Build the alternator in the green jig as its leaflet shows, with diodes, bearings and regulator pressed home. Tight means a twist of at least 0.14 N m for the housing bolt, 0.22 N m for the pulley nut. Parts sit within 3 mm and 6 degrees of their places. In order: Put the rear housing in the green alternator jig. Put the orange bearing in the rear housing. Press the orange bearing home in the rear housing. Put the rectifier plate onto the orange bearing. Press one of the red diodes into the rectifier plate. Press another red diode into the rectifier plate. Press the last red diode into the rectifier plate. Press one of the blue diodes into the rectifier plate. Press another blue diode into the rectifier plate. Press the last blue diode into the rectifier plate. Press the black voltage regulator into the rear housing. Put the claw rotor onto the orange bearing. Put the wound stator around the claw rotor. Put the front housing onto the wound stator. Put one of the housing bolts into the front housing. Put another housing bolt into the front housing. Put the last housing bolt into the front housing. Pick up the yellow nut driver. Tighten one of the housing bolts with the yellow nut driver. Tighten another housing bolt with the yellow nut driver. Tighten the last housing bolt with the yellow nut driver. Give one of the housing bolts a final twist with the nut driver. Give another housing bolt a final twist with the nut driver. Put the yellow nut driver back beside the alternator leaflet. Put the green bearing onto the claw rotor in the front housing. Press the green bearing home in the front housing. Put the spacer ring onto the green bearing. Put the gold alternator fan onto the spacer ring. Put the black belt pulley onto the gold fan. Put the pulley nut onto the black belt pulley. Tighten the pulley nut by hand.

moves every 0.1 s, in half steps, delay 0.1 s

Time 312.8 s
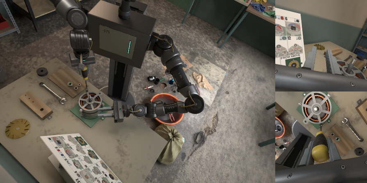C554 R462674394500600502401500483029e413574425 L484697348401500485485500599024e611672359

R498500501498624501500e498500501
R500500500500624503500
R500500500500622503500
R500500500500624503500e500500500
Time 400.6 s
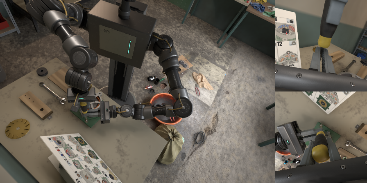C554 R469680346500600500401500485035e434594399 L467697345401501485485499599006e594674353

R500490500 L514518485529498486500
R501478502 L519526481542496479500
R501458502 L525532477556492471500
R501440502 L530538473565486467500
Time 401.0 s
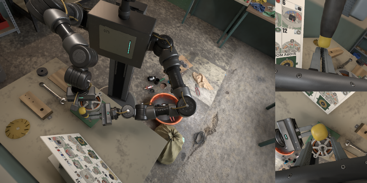C554 R469673346500600500401500485046e435591400 L471703341404523485478468592006e597667352

R498428501 L534542468567480466500e502432489
R500432503 L535542470567474466500
R500448500 L535540470566470464500
R500466500 L535542470563466464500
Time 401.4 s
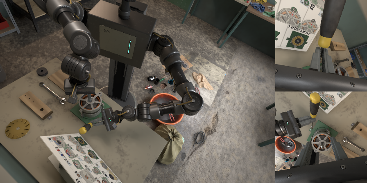C554 R469662346500600500401500485046e439585405 L478711335414549485455441567006e597655350

R500476500 L535540467560460463500
R497482502 L535540470557456463500
R484492509501502502500 L536538471553454464500e452458488
R467504516500504500500 L537538473548450465500e442462488
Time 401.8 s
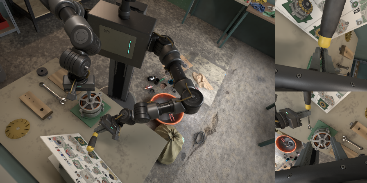C554 R467658347499600501401499485046e440583407 L487721328437577488422439516006e589646347

R446520527500508500500 L539538472544446462500
R427530536500510500500 L536538471542444462500
R415540543500510500500 L536536471536440461500
R408542547500512500500e395504525 L539536472530438460500
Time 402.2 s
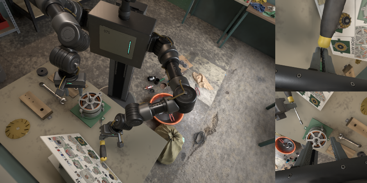C554 R452665355499600500400499492046e423584409 L495728322465593492413464467006e577642345

R407544549500512500500e397508528 L540536470525436459500
R405544550500512500500e402512532 L539534472520436460500
R405544550500512500500e407518536 L535532477516442464500
R407544549500514500500e412520539 L529526482510452470500
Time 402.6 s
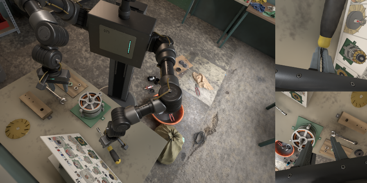C554 R432674365500600500400500501046e402586416 L503735316493600496430492429006e560642345

R407544549500514500500 L519520486505466476500
R407542549500512500500e412536539 L513512491502478486500
R408542550500512500500e412546542 L505508496500490493500
R409542549500512500500 L503510500
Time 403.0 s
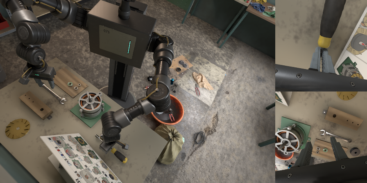C554 R416682373500600500400500509046e384593425 L505737314503600497441499419006e551644346

R416540544501510502500 L501518502
R428532538501510502500 L500524500
R450524527 L500528500
R470514517500504500500 L500526500
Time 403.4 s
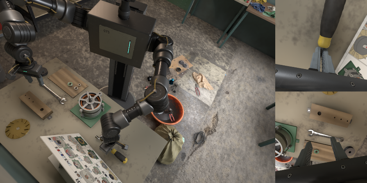C554 R400690382500600500401500516046e373600433 L505742314503600497440500420006e550647346

R486506508 L500520500
L502512499
hold
hold
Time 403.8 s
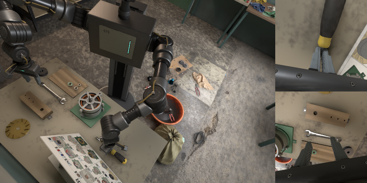C554 R399690382500600500401500517046e371601434 L505745314503600497440499420006e550649346

R500500500
hold
hold
L501500502500500500516
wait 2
L500500500
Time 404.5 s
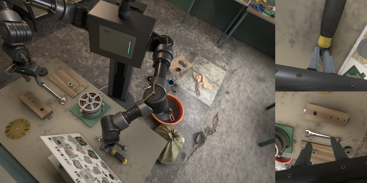C554 R399690382500600500401500517046e371601434 L505745314503600497440499420022e550649346

hold
hold
L500494500
L500484500
L501468502
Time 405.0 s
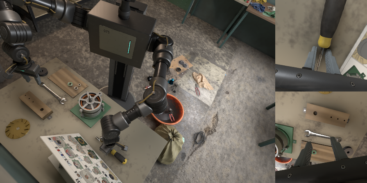C554 R399690382500600500401500517046e371601434 L505744314503600497440499420022e550649346

L506456505
L520456510501502502500
L541468519503504500500
L563482528503506500500
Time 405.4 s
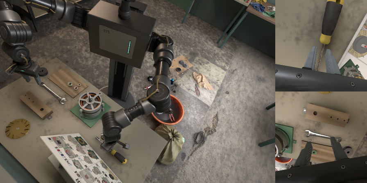C554 R398690382500600500401500517046e371601434 L508736316503600497440499420022e557643345

L582488537501506502500e595478497
L595490545501508502500
L598490549503510500500
L598490549504508502500
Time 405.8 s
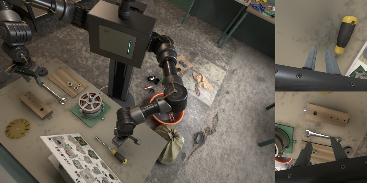C554 R399690382500600500401500517046e371600434 L525733324502600498436499423022e578639346

L597490548504508502500
L593490546501508502500
L584492540501508502500
L565494532503506500500
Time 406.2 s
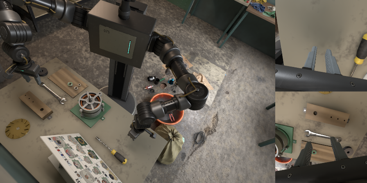C554 R399690382500600500401500517046e371600434 L544731333500600498431499427022e600638351

L541496519503504500500
L523498511
Le505492504
hold
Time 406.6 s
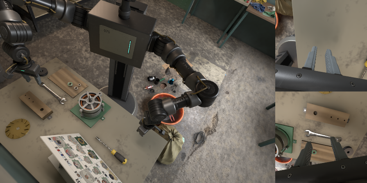C554 R399690382500600500401500517046e371601434 L553731337499600500429499429022e606637354

hold
hold
L500498500
R500494500e502490499 L500492500e500494500
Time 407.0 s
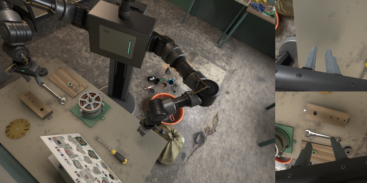C554 R399690382500600500401500517046e371601434 L553731337500600500429500429022e606637354

R500482500e502478499 L500482500e500482500
R500468500e502466499 L500470500e499470498
R501456502e500458500 L501458502e500458500
R501446502e501450502 L500446500e500450500
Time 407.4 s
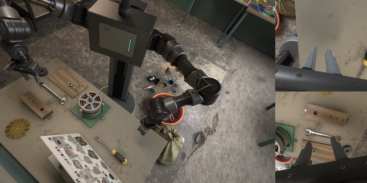C554 R399684382500600500401500517046e372594434 L552725337500600500429500429022e606631354

R500442500e502448503 L500440500e501446502
R500448500e501452502 L498448501e500452500
R500452500e500454500 L501452502e500454500
R500454500e500454500 L500454500e500454500
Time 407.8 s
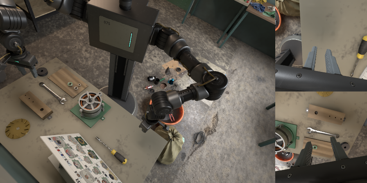C554 R399673382500600500401500517046e372584435 L552713337500600500430500429022e606621354

R500456500e500454500 L500454500e500454500
R501456502e500456500 L500458500e499456498
R501456502e500456500 L500458500e499456498
R498456501e500456500 L500456500e500456500
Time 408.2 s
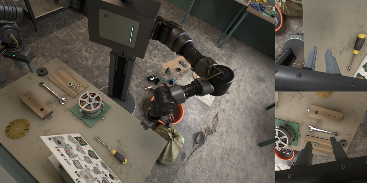C554 R399664382500600500401500517046e372574435 L552704337500600500429500429022e606611354

R498456501e500456500 L500454500e500456500
R500456500e502456499 L501454502e500456500
R500456500e502458499 L501456502e500456500
R500460500e500460497 L500460500e499460498
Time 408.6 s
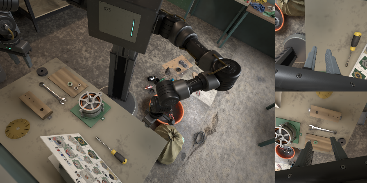C554 R399655382500600500401500517046e372565435 L552695337500600500430500429022e606602354

R500468500e499462496 L500468500e498464497
R500480500e499474496 L500482500e498476497
R500492500 L500494500
hold
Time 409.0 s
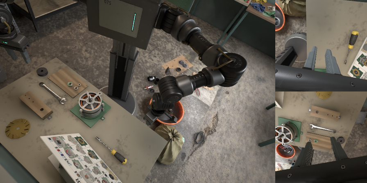C554 R399650382500600500401500517046e372560434 L552691337500600500429500429022e606597354

hold
hold
hold
R504508505500500500497
R508522511
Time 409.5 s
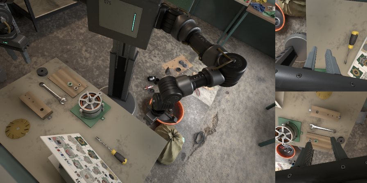C554 R399650382500600500401500517046e371560434 L552691337500600500429500429022e606597354

R515544521e481536491
R522562531e476550488
R527578537500498500500
R532590544
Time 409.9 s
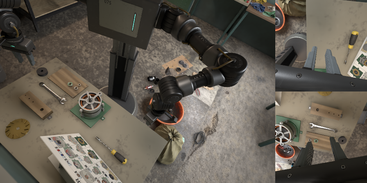C554 R402660387500600500401500517043e368569432 L552690337500600500430500429022e606597354

R534596547500498500500e482574476
R535596548500498500500e484582472
R534594547e495572469
R534594547500498500500e501566464
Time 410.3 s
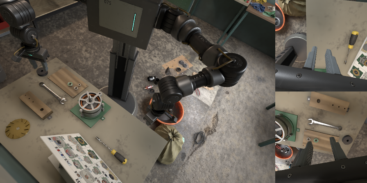C554 R409680396499600500401499515043e365584425 L552690337500600500430500429022e606597354

R534598547500496500500e504586465
R536596546e502600472
R536596546e509598471
R534594547499498498500e517588475
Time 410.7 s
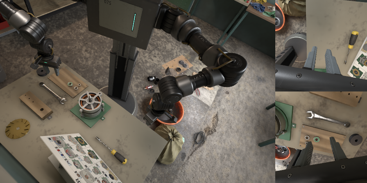C554 R417701406499600500401499513043e367603418 L553691337500600500430500429022e606597354

R534596547e521592477
R534594547500498500500e519608489
R530582540500498500500e514602502
R526572535e512588509
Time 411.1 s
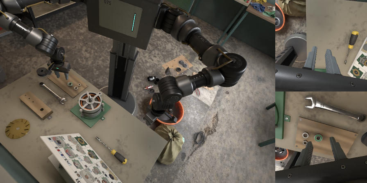C554 R424720415499600500401499512043e371623415 L552690337500600500430500429022e606597354

R517552527e512558506
R512532516
R505514506500498500500
hold
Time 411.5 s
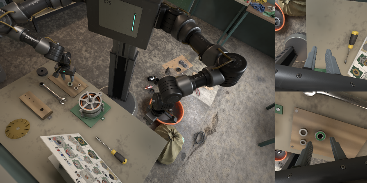C554 R427730420500600500401500511043e373632416 L552690337500600500430500429022e606597354

hold
hold
R500504500
R501512502
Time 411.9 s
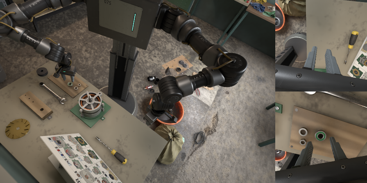C554 R427731420500600500401500511043e373632416 L552690337500600500429500429022e606597354

R501524502
R500532500
R500532500
R501528502
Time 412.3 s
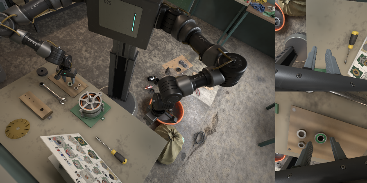C554 R427736420500600501401500511043e373636418 L552690337500600500429500429022e606597354

R501524502
R500520500
R500516500
R500510500
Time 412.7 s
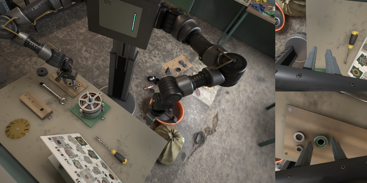C554 R427741420500600501401500511043e373640419 L552690337500600500430500429022e606597354

R500506500
hold
R500500500
R500498500499500498460
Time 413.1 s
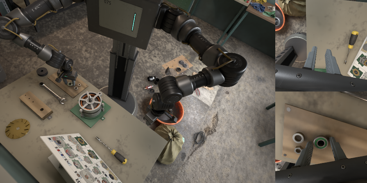C554 R427741420500600500401500511043e373640419 L552690337500600500430500429022e606597354

R500498500499500498460
R500500500500500500460
R500500500500500500466
hold
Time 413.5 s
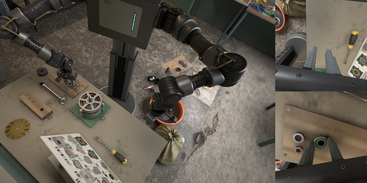C554 R427741420500600500401500511034e373640420 L552690337500600500430500429022e606597354

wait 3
R500492500
R503484498
R512474489
R522468479
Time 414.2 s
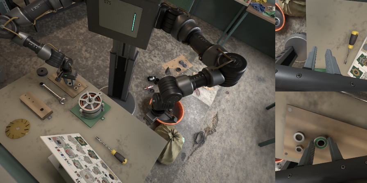C554 R428738419500600500401500511034e373638418 L552690337500600500430500429022e606597354

R536456464
R548444450
R558436440e565446423
R563432437e569438425
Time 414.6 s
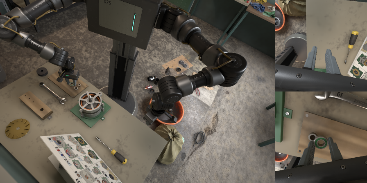C554 R437727410500600500401500511034e383630406 L552690337500600500430500429022e606597354

R564428435
R564428435
R563430434
R563430434
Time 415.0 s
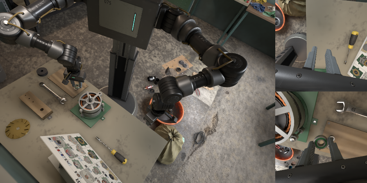C554 R449715398500600500401500511034e396617394 L553691337500600500430500429022e606597354

R563428437e563432464
R563430437e571416468
R559434439e564420475
R553442447
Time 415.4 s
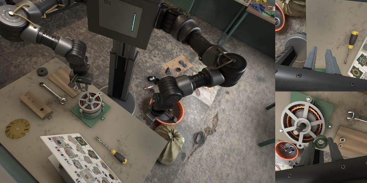C554 R462700385500600500401500511034e410602387 L552690337500600500429500429022e606596354

R539460462
R524478472
R511500487
R503514498
